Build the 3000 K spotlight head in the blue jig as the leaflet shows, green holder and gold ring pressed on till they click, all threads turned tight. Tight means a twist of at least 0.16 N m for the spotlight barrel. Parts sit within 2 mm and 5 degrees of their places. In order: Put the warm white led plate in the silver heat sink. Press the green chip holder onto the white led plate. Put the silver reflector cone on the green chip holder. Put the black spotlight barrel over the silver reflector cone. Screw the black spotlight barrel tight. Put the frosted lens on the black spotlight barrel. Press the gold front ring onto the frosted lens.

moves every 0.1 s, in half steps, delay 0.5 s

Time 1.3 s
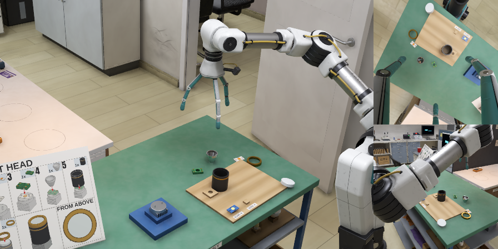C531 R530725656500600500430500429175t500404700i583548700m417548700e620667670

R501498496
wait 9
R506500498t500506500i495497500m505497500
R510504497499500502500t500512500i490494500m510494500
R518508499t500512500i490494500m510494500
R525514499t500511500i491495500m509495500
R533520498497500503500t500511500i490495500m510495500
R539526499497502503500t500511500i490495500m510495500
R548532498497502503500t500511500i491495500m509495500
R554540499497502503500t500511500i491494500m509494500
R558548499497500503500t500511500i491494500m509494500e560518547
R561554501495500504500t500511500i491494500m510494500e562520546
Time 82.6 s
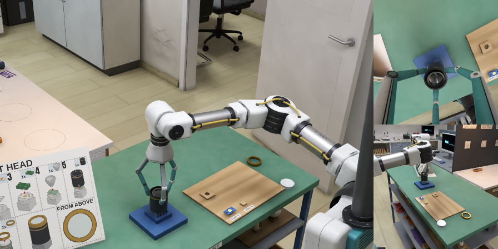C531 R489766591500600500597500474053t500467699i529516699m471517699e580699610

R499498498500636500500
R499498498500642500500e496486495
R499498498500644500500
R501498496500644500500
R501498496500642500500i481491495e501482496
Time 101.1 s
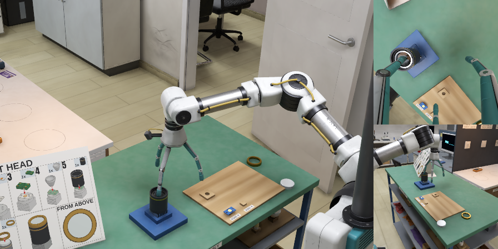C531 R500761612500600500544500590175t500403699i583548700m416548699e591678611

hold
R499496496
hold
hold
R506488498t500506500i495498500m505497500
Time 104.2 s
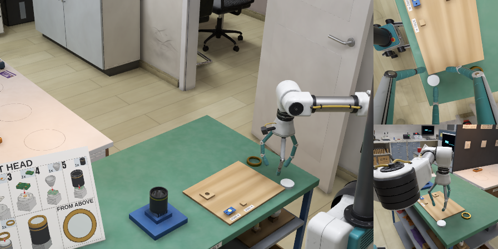C531 R598772642499600500503500600063t500462699i533519700m467519700e687700618

R499512496
hold
hold
hold
hold
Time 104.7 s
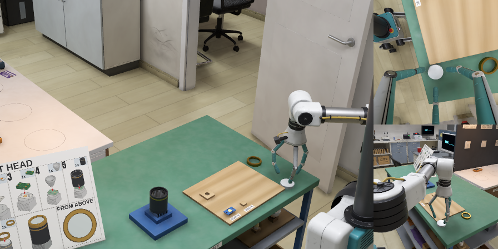C531 R606782645501600500500500600063t500462699i533519700m467519700e692706616

hold
R499496498
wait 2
R501514497
R502532499
R503538497
R501528497
R501514497
R501508497
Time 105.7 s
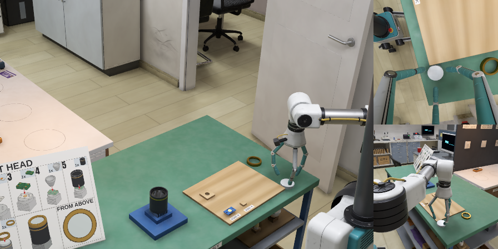C531 R605783645500600500500500600063t500462699i533519700m467519700e692706616

hold
hold
hold
R499496496
hold
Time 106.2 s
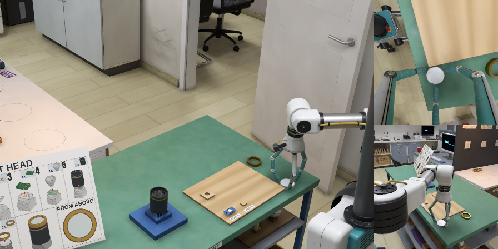C531 R606789645501600500500500600063t500462699i533519700m467519700e692708616

hold
Rt500505500i496497500m504497500
hold
Rt500505500i495497500m505498500
Rt500505500i495498500m505498500
Rt500502499i497498499m503499499
Rt500507499i492495498m508495498
Rt500501500i498499500m502499500
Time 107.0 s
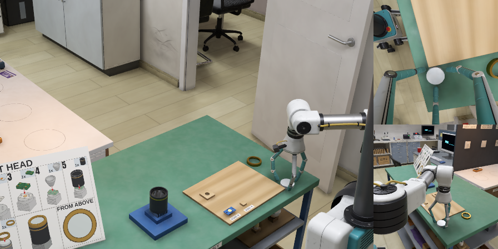C531 R606789645500600500500500600056t500466699i530517700m470517700e692708616

Rt500505500i494497499m506496499
Rt500509498i488494497m511493497
Ri488493497m512493497
Rt500508498i489494497m511494497
Rt500506499i491494498m509495498
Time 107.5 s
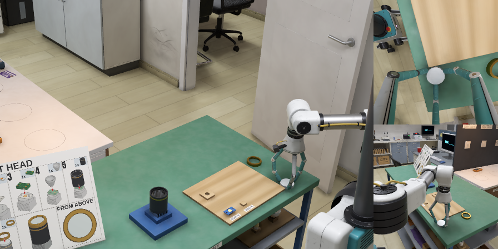C531 R606789645500600500500500600046t500471699i525514699m475515699e692708616

Rt500505499i492495498
Rm508496498
Ri493495498
Rt500505499
R499496498
R499484498i492495498
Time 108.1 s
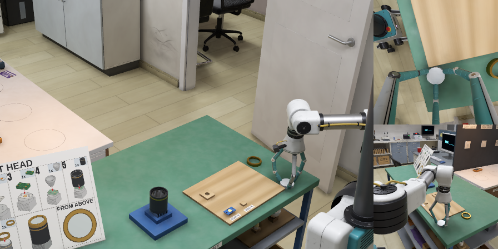C531 R606789645500600500500500600044t500471699i525514699m475515699e692708616

R497468497
R486446490500498500500
R469432480
R435430466
R402434453500498500500
R377440440
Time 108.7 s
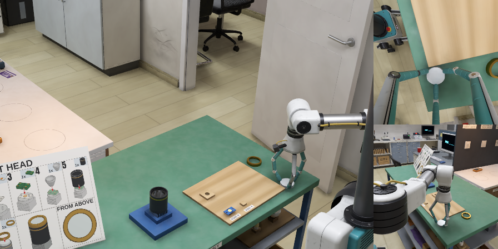C531 R606787645500600500500500600044t500471699i525514699m475515699e692707616

R365444435500496500500
R361448430
R359450431500496500500e370436526
R359452431e365438517
R357454431499496503500e366442508
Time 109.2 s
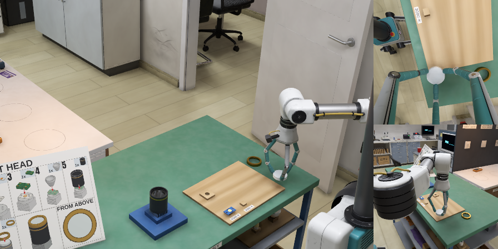C531 R589773637501600500499500600044t500471699i525514699m475515699e681699621

R357456429499496503500e366450500
R359458429499496503500e364458492
R357460429e357464484
R357462429500496500500e356470475
R357464429e358474467
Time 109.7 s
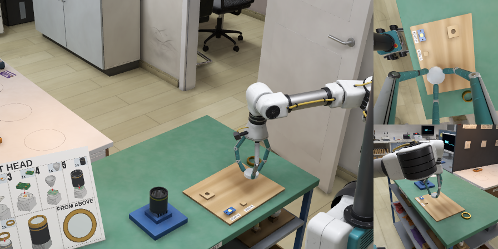C531 R562764625501600500496500600044t500471699i525514699m475515699e653685626

R357466429501496502500e360482460
R357466429501496502500e363486450
R357468429e361496443
R356472427501496502500e362502434
R361480430e367510428
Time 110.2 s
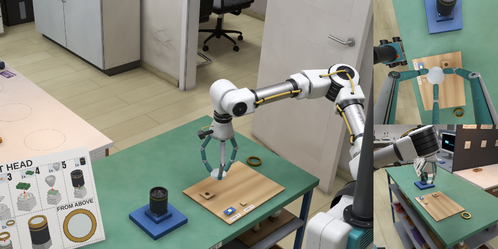C531 R532757611501600500493500600044t500471699i525514699m475515699e622676622

R379498439e385518433
R403516450501498502500e408526445
R440532468
R470534484
R492526494i491496498
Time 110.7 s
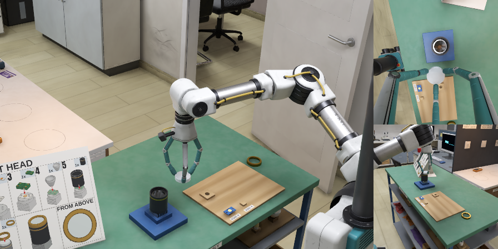C531 R499751595501600500491500600044t500471699i525514699m475515699e592674609

R499514498
hold
hold
hold
hold
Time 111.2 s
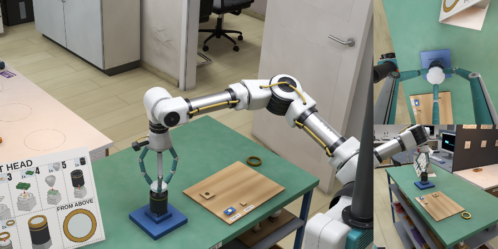C531 R489756590501600500490500600044t500471699i525514699m475515699e580679602

hold
R501498496
R501500496
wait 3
R501502497499500503500
R502506499497500503500
R502510499497498503500
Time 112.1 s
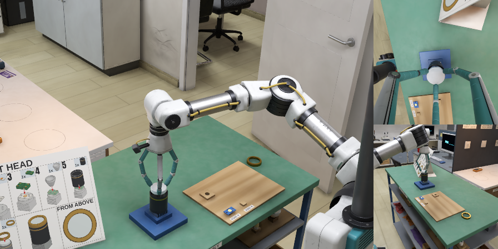C531 R489757590501600500490500600044t500471699i524514699m475515699e580679603

R502510499497498503500
R501510497
R501508496
hold
R499502496
hold
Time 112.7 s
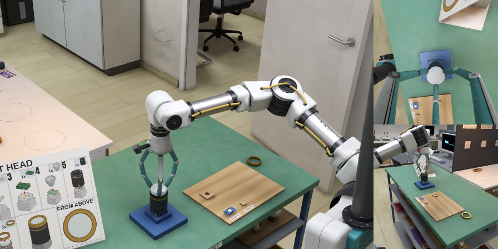C531 R489759590499600498489502599044t500471699i524514699m475515699e581680604

Rt500505499i492494498m510496498
hold
hold
Rt500503499i496497499m505498499
Rt500499500i499500500m499500500
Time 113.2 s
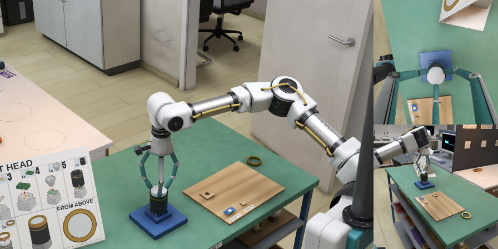C531 R489760590498600498489502599044t500472699i524515699m475515699e581681605

Ri500501500
Rt500498500i501501500m498500500
Rt500498500i502501500m498501500
Rt500497500i503501500m498501500
R501500497t500494500i506503500m495503500
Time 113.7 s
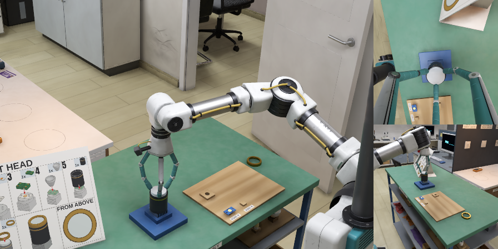C531 R489760590498600498489502599046t500471699i525515699m475516699e581681605

Rm496502500
Rt500496501
hold
hold
hold
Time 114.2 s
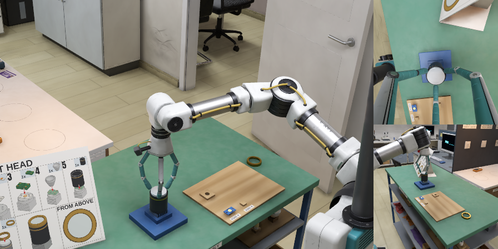C531 R489760590498600498489502599054t500467699i529517699m471517699e581681605

R501482497t500495500i505502500m495503500
R504468501
R517452516i504502500
R538450534e534476517
R565460561e563476535
R589476584502500499500
R604494598
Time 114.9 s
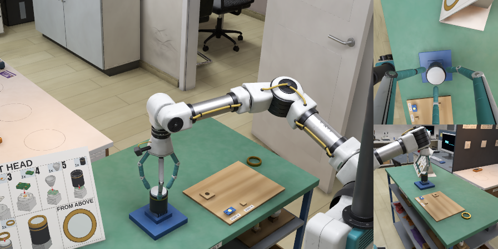C531 R489760590498600498489502599066t500460700i534520699m466520699e582680605

R610506604
R612514606e608516557
R612518606e603518550
R612520606501500497500e603522543
R610524606e600528538
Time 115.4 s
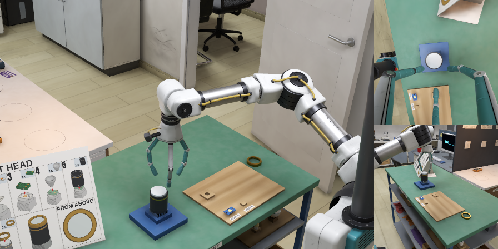C531 R500752602498600498489502599071t500458700i536521699m464521699e596676613

R610526604e598530533
R610528604e596530527
R610528604e594530521
R612530604501502497500
R610532604
